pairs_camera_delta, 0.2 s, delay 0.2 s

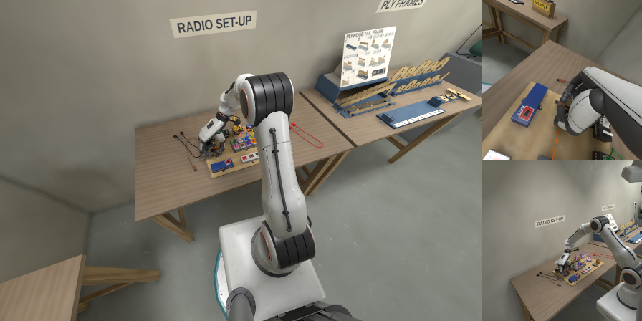R -138 -33 857, 8 74 67, -94 28 -20, 0, tips 25 53 155, 26 83 156, 9 64 89, -14 61 80, -31 59 72. Base. Camera 715, 0 -58 -81

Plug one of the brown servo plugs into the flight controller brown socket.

position x=+1 y=+10 z=+14 rotation rx=+0.0 ry=+0.0 rz=-0.1 thumb thumb_x=+1 thumb_y=+6 thumb_z=-3 index index_x=+1 index_y=-6 index_z=-2 middle middle_x=+0 middle_y=+0 middle_z=+0 ring ring_x=+0 ring_y=+0 ring_z=+0 little little_x=+1 little_y=-1 little_z=+0 | base forward=+0 left=+0 turn_left=+0.0
